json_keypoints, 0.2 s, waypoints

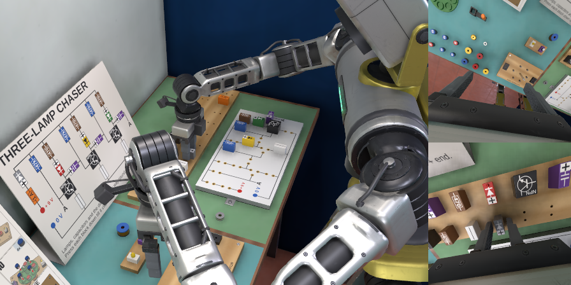R 442 -289 795, 0 0 -100, -25 -97 0, 30. L 408 206 1006, 0 0 -100, 0 -100 0, 110. Base. Camera 256 757 1704, 8 -77 -64, -99 -12 1
{"right": {"points": [441.6, -288.9, 914.5, 448.2, -264.8, 794.5, 435.5, -313.1, 794.5]}, "left": {"points": [408.1, 205.9, 1126.4, 407.9, 140.8, 1006.5, 408.0, 270.8, 1006.4]}, "base": [0.0, 0.0, 0.000]}

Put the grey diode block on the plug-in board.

{"right": {"points": [441.6, -289.8, 914.4, 444.4, -280.2, 794.4, 439.4, -299.5, 794.4]}}
